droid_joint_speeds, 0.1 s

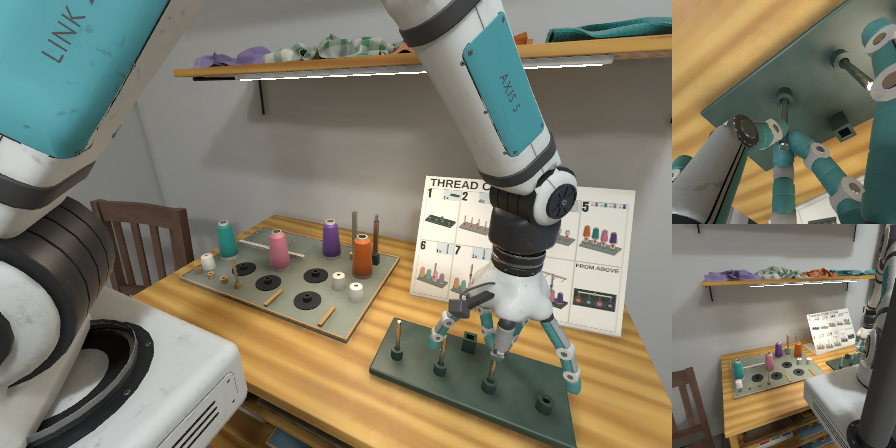R joints 43 31 110 -1 38 -43, 429 -351 112, 1 -3 -100, 100 0 1, 4, tips 0 -9 147, 90 -30 144, 6 8 147, -7 9 147, -90 -29 144. Torso joints 703. Base. Camera 11 -301 490, 80 43 -42, 46 -89 -3

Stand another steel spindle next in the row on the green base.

[0.00, 0.03, 0.01, 0.00, -0.05, 0.00, 1.00, 0.000, 0.000, 0.000, 0.000, 0.000, 0.000, 0.000, 0.000, 0.000, 0.000, 0.000, 0.000, 0.000, 0.000, 0.000, 0.000, 0.000, 0.000, 0.00]
